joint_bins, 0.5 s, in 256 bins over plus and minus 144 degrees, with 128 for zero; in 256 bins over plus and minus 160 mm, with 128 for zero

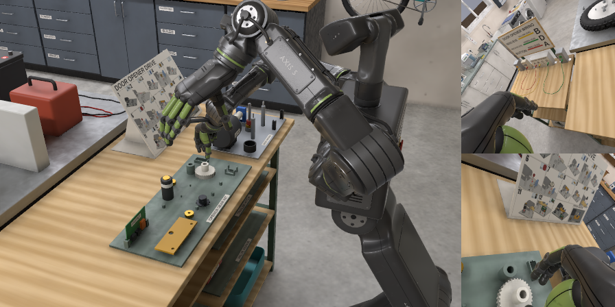R joints 97 25 -108 97 61 -91 119, 533 -132 102, 0 1 -100, 72 -69 -1, 35, tips 14 22 124, 24 72 125, 6 72 125, -10 41 66, -22 39 59. L joints 28 129 19 104 111 -102 54, 272 417 507, 0 1 -100, -77 -64 0, 96, tips 15 12 123, 21 -106 124, 4 -106 125, -13 -107 122, -28 -104 102. Torso joints 449. Base. Camera -101 1146 939, 33 -79 -51, -92 -38 -1

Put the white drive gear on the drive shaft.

127 128 128 127 127 128 128 93 128 128 128 128 128 128 128 128 128 128 128 128 128 128 128 128 128 128 128 128 128 128 255 128 128 128 128 128 128 128 128 128 128 128 128 128 128 128 128 128 128 128
